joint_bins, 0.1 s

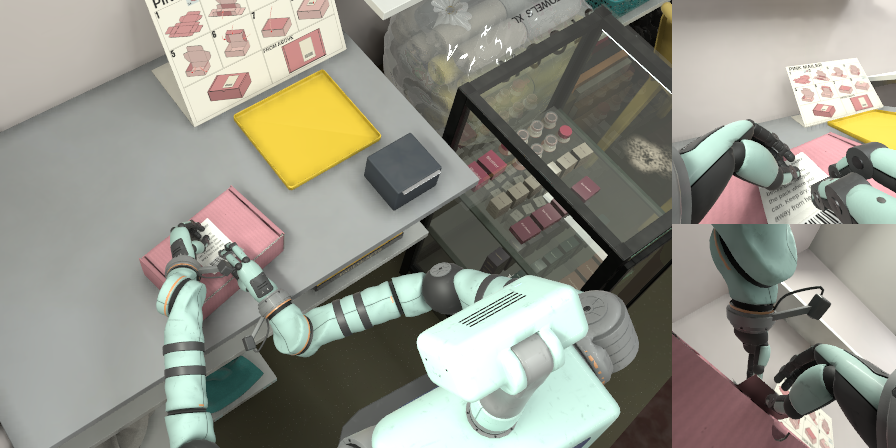R joints 58 -3 -81 59 -29 -86 141, 544 152 952, 89 19 -42, 42 3 91, 16, tips 13 24 104, 18 53 105, 3 53 105. L joints 31 30 -18 85 50 -43 52, 619 171 939, 32 -60 -73, -95 -17 -27, 3, tips 13 -30 104, 18 -49 105, 3 -42 102. Torso joints 301. Base. Camera -108 393 2340, 39 -29 -87, -49 -87 7

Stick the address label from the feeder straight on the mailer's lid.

128 130 127 132 130 125 128 4 127 129 128 128 128 128 128 128 128 128 128 128 128 128 128 128 43 127 128 129 128 128 128 128 127 128 128 128 128 128
